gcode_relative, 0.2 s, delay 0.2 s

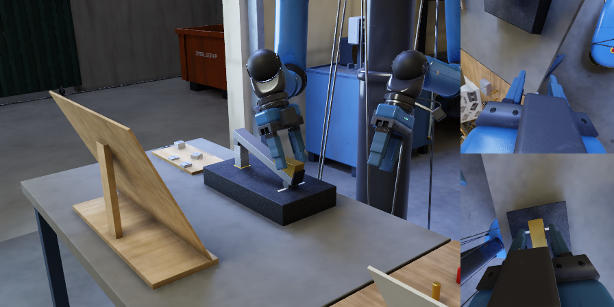R 470 -13 113, 13 37 -92, 94 -34 0, 48. L 371 158 104, 46 -9 -88, -87 16 -47, 48. Base. Camera 1398 504 494, -76 -56 -32, -58 81 -5

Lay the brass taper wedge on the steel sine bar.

T1 G91 G1 X-0.2 Y-1.7 Z15.9
